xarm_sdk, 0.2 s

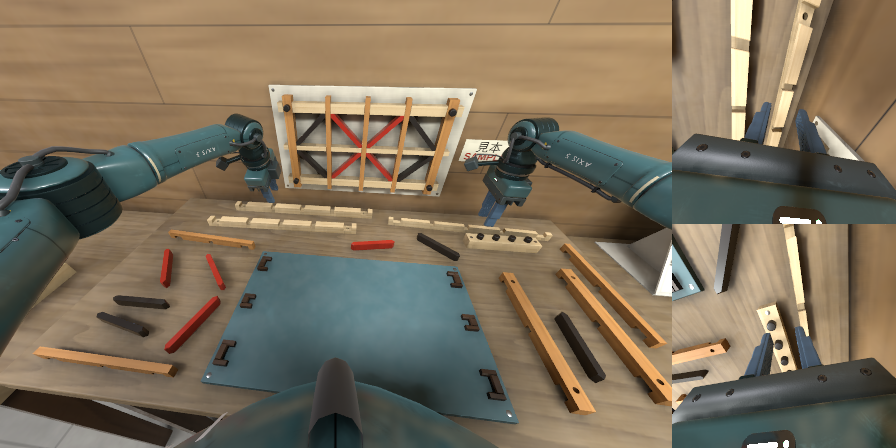R 571 -393 82, -1 0 -100, 99 -15 -1, 32. L 680 187 87, 33 -4 -94, 94 -9 33, 36. Base. Head 0 40. Camera 114 0 442, 77 0 -64, 0 -100 0
right.set_servo_cartesian([571.0, -393.4, 82.2, -179.6, -0.1, 81.2])
right.set_gripper_position(247)
left.set_servo_cartesian([679.8, 187.3, 87.4, 160.7, 0.7, 84.4])
left.set_gripper_position(279)
base.move(0.0, 0.0, 0.0)
head.move(-0.1, 40.0)

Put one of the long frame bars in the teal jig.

right.set_servo_cartesian([571.2, -393.6, 81.8, -179.6, -0.1, 81.2])
left.set_servo_cartesian([700.5, 184.5, 64.9, 160.8, 0.4, 84.2])
head.move(-0.2, 39.9)
